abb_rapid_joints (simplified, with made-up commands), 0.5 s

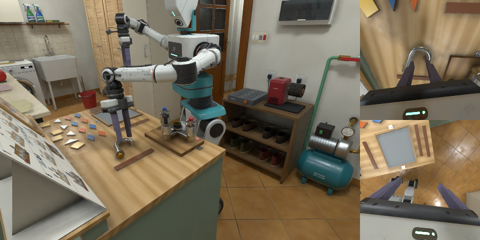R joints 128 50 -103 111 -62 97 -120, 384 -216 259, 0 0 -100, 0 -100 0, 128. L joints 86 45 -91 86 78 -96 -17, 514 323 53, -3 23 -97, -85 -52 -10, 40. Torso joints 370. Base. Camera 584 1122 481, -35 -84 -42, -92 39 -2
T_ROB_R: MoveAbsJ [127.8,49.9,-102.7,111.4,-61.7,96.9,-119.5], v10, fine, tool0;
T_ROB_R: g_MoveTo 128.0;
T_ROB_L: MoveAbsJ [85.8,44.9,-90.9,86.0,78.5,-95.8,-16.7], v10, fine, tool0;
T_ROB_L: g_MoveTo 39.6;
Set_torso [370.1];
Set_base [0.0,0.0,0.0];

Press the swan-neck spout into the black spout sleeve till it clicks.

T_ROB_R: MoveAbsJ [127.9,49.9,-102.6,111.2,-61.5,97.1,-119.6], v10, fine, tool0;
T_ROB_L: MoveAbsJ [88.4,34.2,-99.0,76.7,71.8,-104.1,-27.9], v100, fine, tool0;
Set_torso [368.6];
